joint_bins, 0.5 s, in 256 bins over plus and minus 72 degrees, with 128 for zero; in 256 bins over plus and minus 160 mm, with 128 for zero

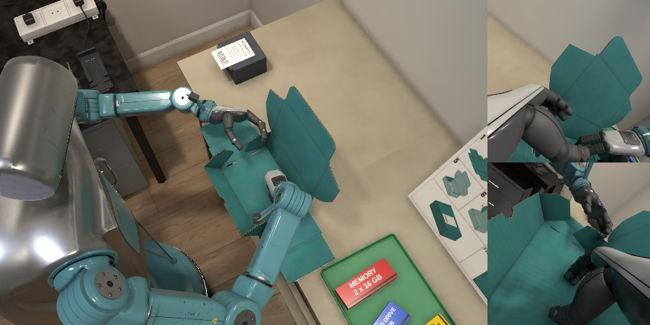R joints 48 22 -46 84 64 -69 -40, 509 -70 17, 0 0 -100, 24 97 0, 48, tips 16 15 124, 21 78 125, 4 78 125. L joints 18 27 -25 94 96 -30 25, 512 73 96, 2 -100 -9, -99 -3 16, 57, tips 15 -11 125, 21 -82 125, 5 -83 125. Torso joints 281. Base. Camera 267 -524 1209, 16 44 -89, 90 -44 -6

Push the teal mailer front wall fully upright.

135 132 131 153 129 111 151 127 127 125 128 128 130 128 128 128 128 122 130 128 135 126 131 130 150 128 128 128 128 128 128 128 128 128 128 128 128 128
